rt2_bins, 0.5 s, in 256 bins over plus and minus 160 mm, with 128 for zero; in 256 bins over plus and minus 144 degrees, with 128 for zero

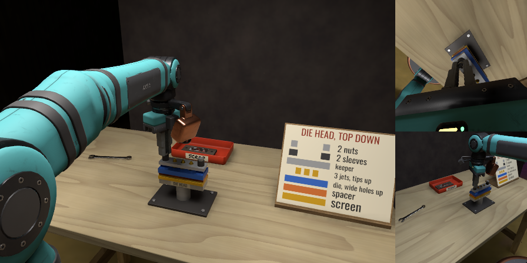R 494 -146 159, 0 1 -100, 66 -75 -1, 12. Base. Camera -254 -149 519, 92 -11 -38, -12 -99 0

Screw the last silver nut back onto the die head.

0 128 128 128 128 128 128 192 128 128 128
